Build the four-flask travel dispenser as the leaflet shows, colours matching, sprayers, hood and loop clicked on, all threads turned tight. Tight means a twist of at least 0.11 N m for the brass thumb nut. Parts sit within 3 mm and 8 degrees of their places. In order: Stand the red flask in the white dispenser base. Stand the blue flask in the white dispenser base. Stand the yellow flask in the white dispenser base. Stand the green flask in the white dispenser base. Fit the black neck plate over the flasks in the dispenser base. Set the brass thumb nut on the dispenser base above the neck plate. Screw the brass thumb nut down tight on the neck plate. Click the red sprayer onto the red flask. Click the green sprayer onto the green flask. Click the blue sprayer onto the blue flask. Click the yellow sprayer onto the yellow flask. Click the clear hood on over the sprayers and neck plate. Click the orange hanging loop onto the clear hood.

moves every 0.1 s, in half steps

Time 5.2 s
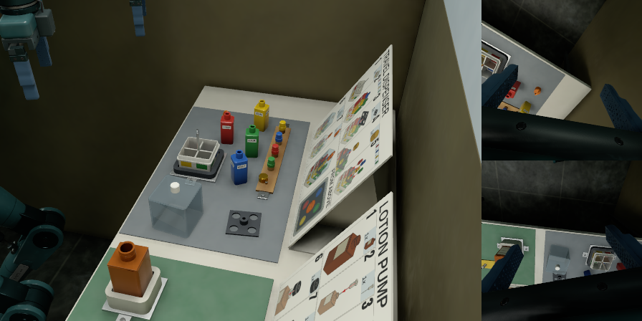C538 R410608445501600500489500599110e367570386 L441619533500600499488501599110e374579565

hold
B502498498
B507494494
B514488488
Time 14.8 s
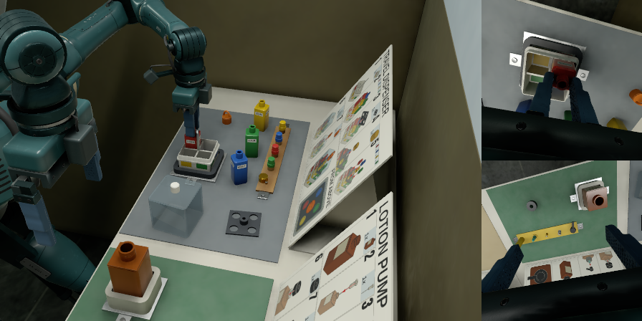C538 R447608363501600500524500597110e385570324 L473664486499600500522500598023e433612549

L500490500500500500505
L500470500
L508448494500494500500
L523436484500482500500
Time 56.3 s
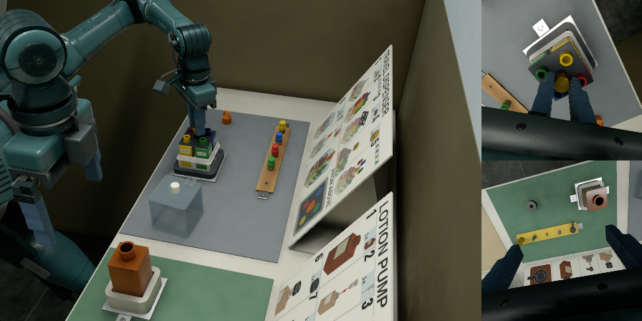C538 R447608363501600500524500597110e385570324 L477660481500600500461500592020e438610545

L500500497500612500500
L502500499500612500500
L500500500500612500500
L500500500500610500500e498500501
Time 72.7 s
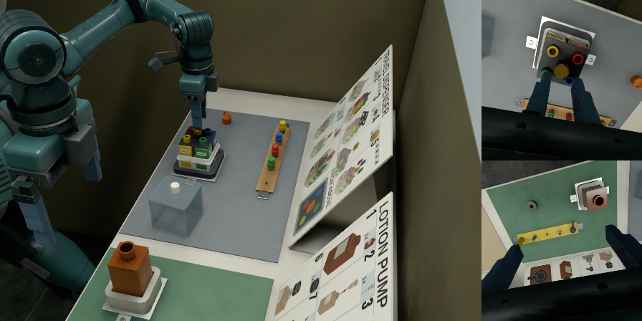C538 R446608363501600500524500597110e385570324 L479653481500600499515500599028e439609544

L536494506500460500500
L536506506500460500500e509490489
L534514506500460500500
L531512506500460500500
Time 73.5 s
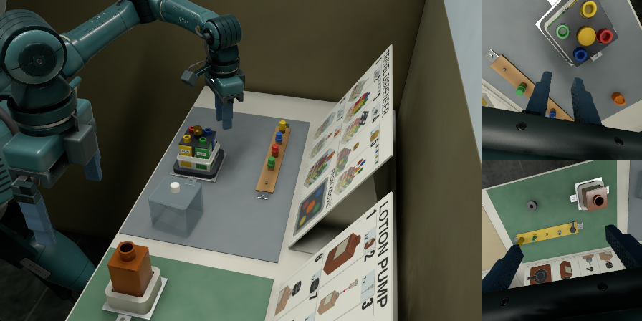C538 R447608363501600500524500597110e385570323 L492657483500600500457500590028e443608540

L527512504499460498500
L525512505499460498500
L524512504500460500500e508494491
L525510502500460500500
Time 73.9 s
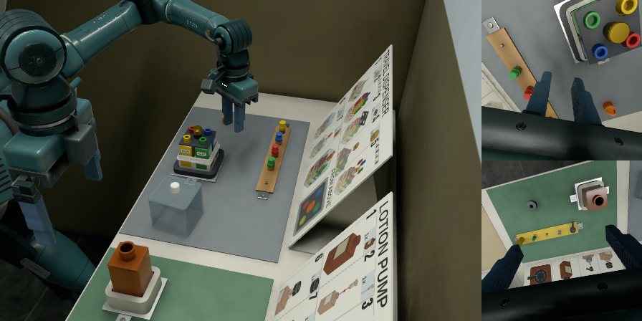C538 R447608363501600500524500597110e385570323 L498660484500600500432500573028e445608538

L525510505500462500500
L525512505500462500500
L524512504500460500500
L525510502500460500500
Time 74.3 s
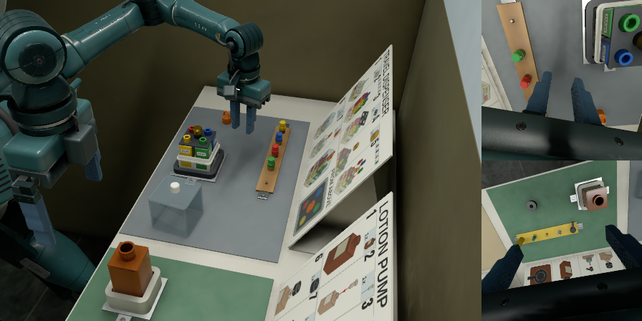C538 R447608363501600500524500597110e385570323 L503662485500600500414500551028e447608536

L527510504500460500500
L525512505500462497500
L526512507500462497500
L528512505500460500500e511496485
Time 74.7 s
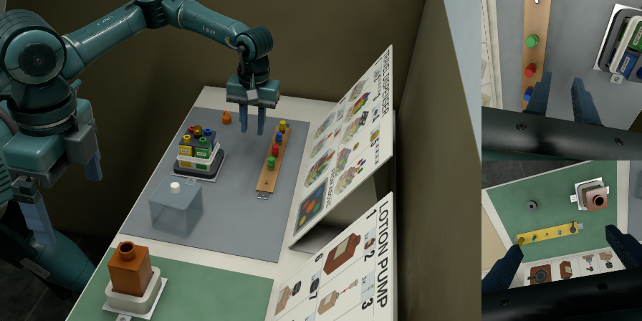C538 R447608363501600500524500597110e385570323 L509664486500600500403501524028e450608534

L529514504500460500500e513492481
L532514504500460500500e513496481
L534514506500462500500e516504482
L536516506500462500500
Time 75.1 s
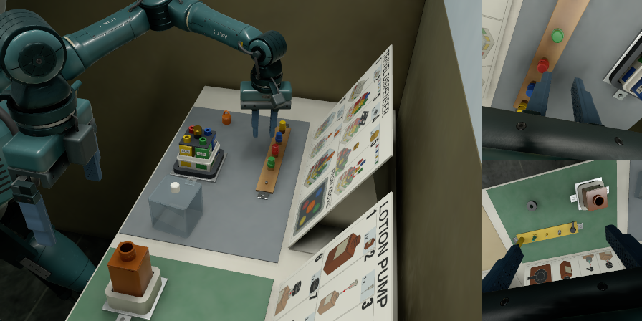C538 R447608363501600500524500597110e385570323 L516667487500600500400500495028e453608530

L539516506499464498500
L536516506500468500500
L524510504502480499500
hold
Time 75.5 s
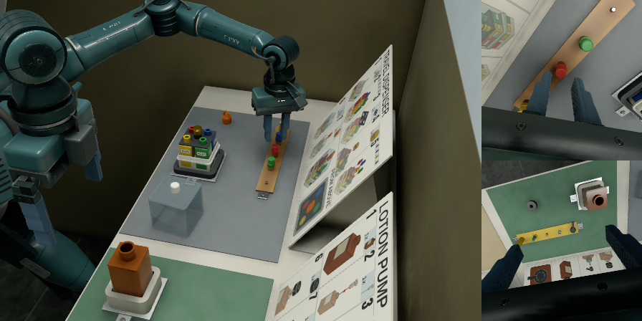C538 R447608363501600500524500597110e385570323 L522670488500600500403500475028e457609525

hold
hold
L500520500
L502536499
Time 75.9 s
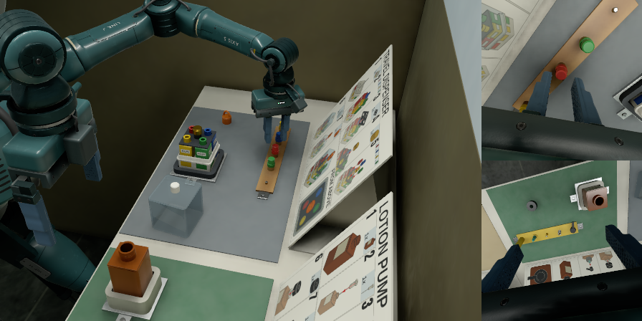C538 R447608363501600500524500597110e385570323 L522673488500600500403500476028e457610525

L503540500498500501500
L501530502
L500516500
hold
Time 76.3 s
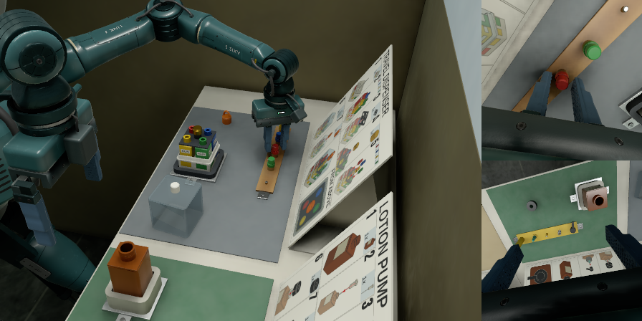C538 R447608363501600500524500597110e385570323 L522678488500600499403500476028e457612525

hold
L500498500500500500480
hold
L500500500
hold
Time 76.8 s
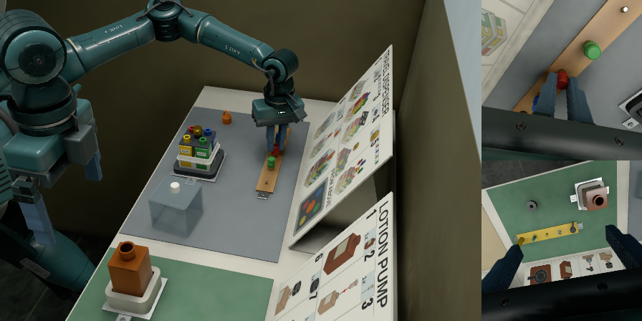C538 R447608363501600500524500597110e385570323 L522678488500600499403500476014e457612525

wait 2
L500496500
L497474500
L492450499
L462434498
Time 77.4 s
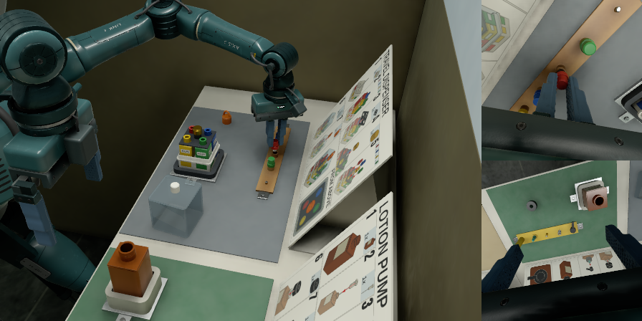C538 R447608363501600500524500597110e385570323 L521673488500600499403500476014e456611526

L431430498
L409438498e448476554
L398448496e445482553
L395452496501500502500e446490550
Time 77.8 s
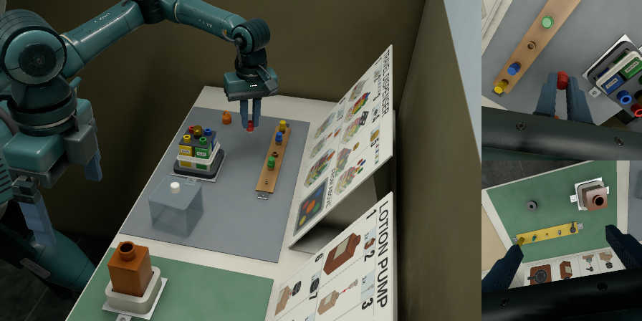C538 R447608363501600500524500597110e385570323 L504659487501600499403501476014e446606537

L395452496e449498545
L394454498e451504541
L398460496e456506534
L414478496
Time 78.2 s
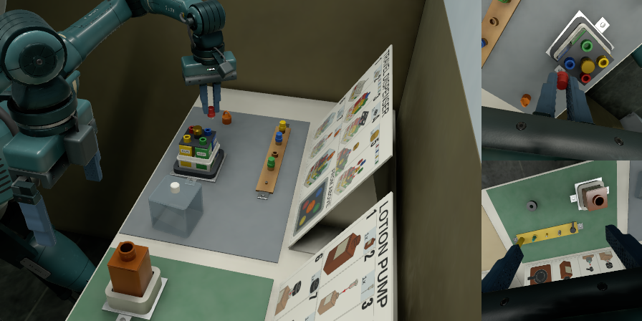C538 R447608363501600500524500597110e385570323 L482650487501600500403501476014e436606546

L436496496
L465504498
hold
hold
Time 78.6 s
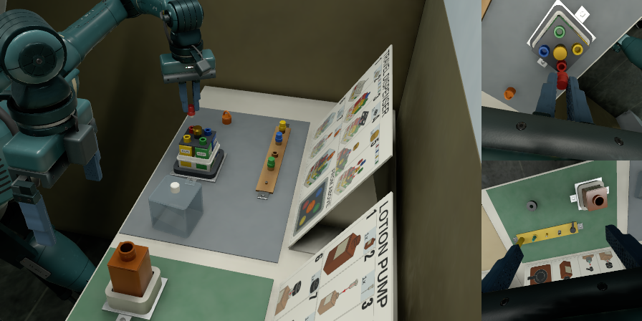C538 R447608363501600500524500597110e385570324 L473649486500600500403500476014e432608548

hold
L500514500
L500526500
L500528500
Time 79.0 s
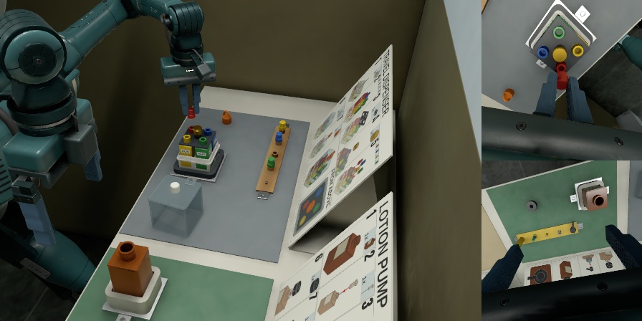C538 R447608363501600500524500597110e385570324 L473652486500600500403500476014e433609548

L500522500499500498500
L500520500
L500520500
L500520500
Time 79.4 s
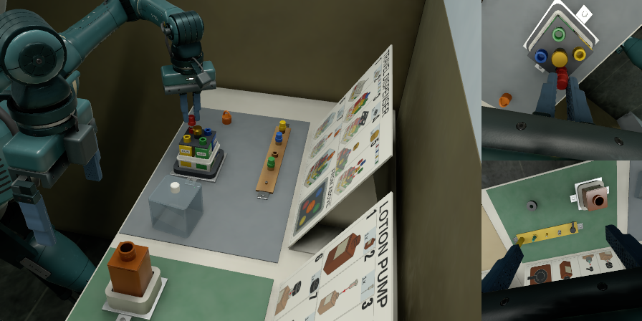C538 R447608363501600500524500597110e385570324 L473657486501600499403500476014e432611549

L500520500
L500524500
L500518500
L500518500
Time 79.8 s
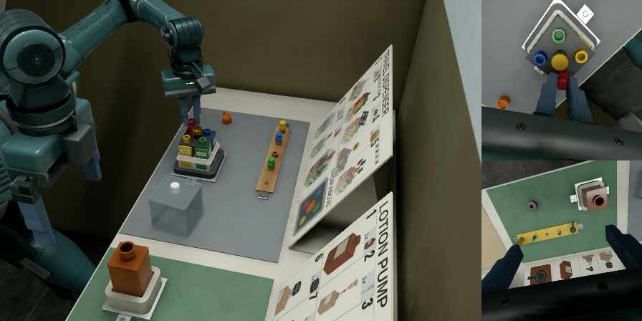C538 R446608363501600500524500597110e385570324 L473659486501600500403501476014e432612549

hold
hold
L501508502
L501502502500500503510
L500500500498500501508
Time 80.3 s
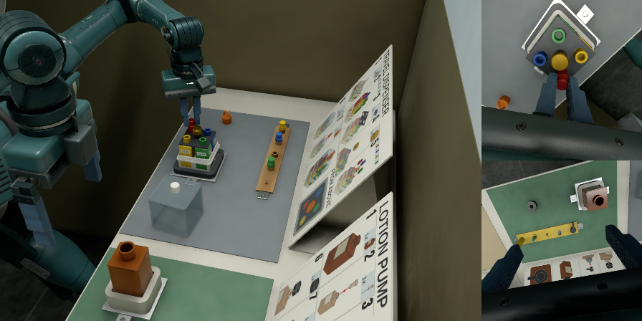C538 R447608363501600500524500597110e385570323 L473659486500600499403500476017e432612549

L500498500500500500500
hold
L502494499500500500505
L503474500
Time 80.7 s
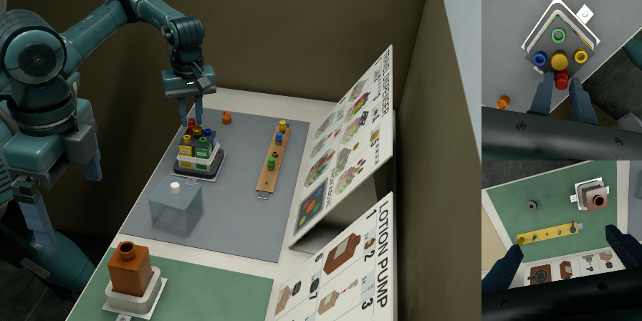C538 R447608363501600500524500597110e385570324 L473658486500600499403500476024e432612549

L509456498
L536462490e520466478
L570482484
L591510478
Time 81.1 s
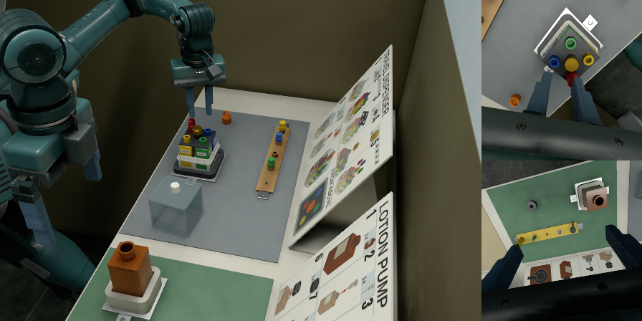C538 R446608363501600500524500597110e385570323 L481651484500600499403500476027e436606545

L597536476
L599548478
L597550476
L597550476e557504437
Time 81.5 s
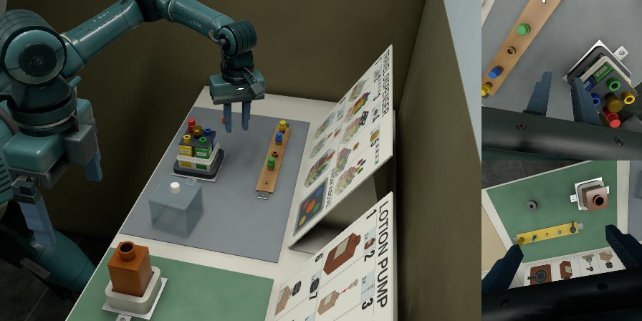C538 R447608363501600500524500597110e385570323 L501660480500600499403499476027e449605534

L596550477e554508434
L577546483e542510444
L552540488e532514457
L526524494e518510477
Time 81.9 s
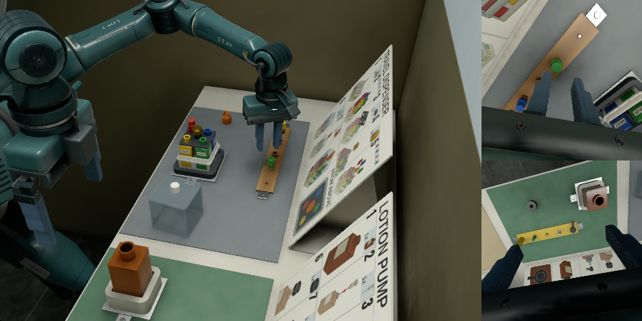C538 R447608363501600500524500597110e385570323 L518669476500600499403500476027e458607521

L509510498e506506495
hold
hold
hold
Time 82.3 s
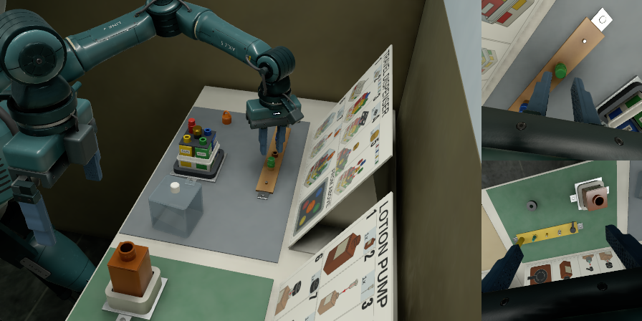C538 R447608363501600500524500597110e385570323 L519670475500600499403500476027e459608521

hold
L503518500
L503536500
L503540500501500502500
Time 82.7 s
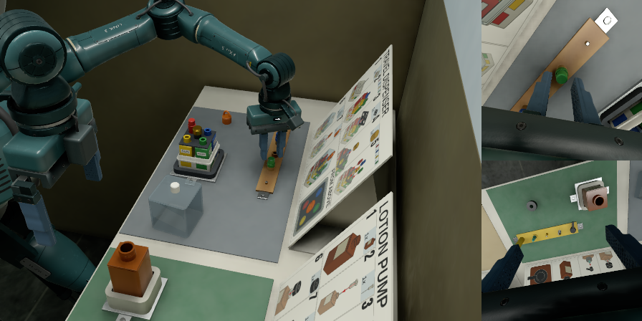C538 R447608363501600500524500597110e385570323 L519675475500600499403500476027e459609521

L500530500
L500514500
hold
L500500500
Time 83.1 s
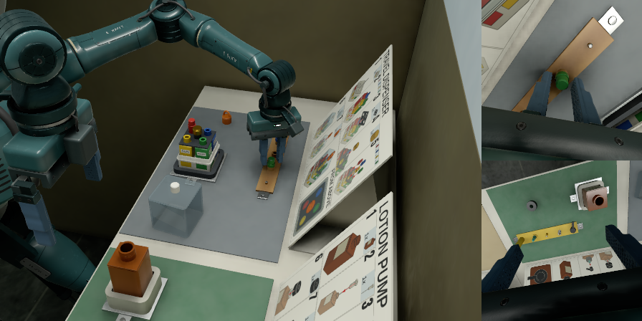C538 R447608363501600500524500597110e385570323 L519678475500600500403500476027e460611520

L500500500500500500480
hold
hold
hold
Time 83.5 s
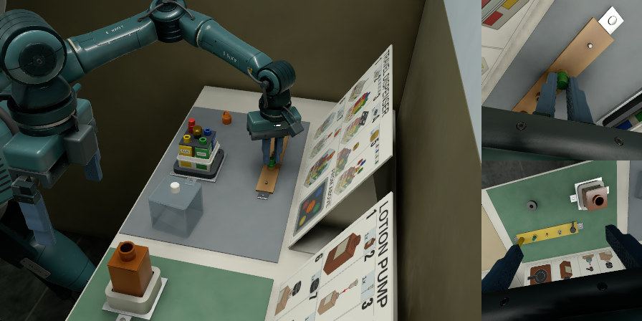C538 R447608363501600500524500597110e385570323 L519678475500600500403500476014e460611520

hold
hold
L499490498
L499470498
L487450500
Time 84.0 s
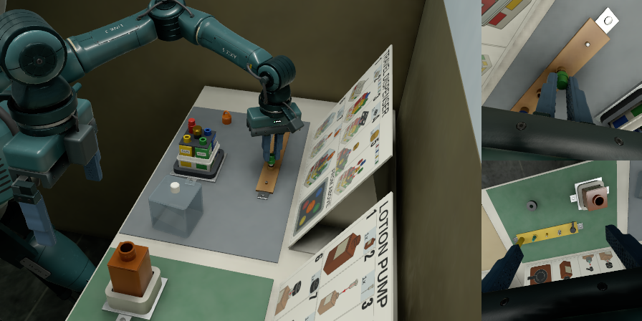C538 R447608363501600500524500597110e385570323 L519674475500600500403500476014e460610520

L464436501
L442436499
L423446499500500500500
L413454499
